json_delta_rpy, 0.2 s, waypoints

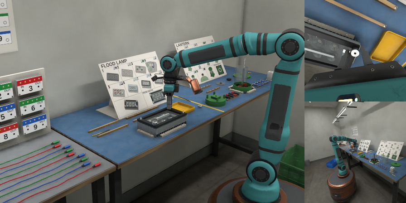R 528 140 72, 0 0 -100, 52 -85 0, 34. Base. Camera -512 1446 730, 62 -70 -36, -75 -66 1

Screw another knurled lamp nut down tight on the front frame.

{"arm": {"position": {"x": 0.1, "y": -0.4, "z": -0.1}, "rotation": {"roll": 0.0, "pitch": 0.1, "yaw": 30.8}, "grip": 0.33}, "base": {"forward": -0.1, "left": 0.1, "turn_left": 0.0}}
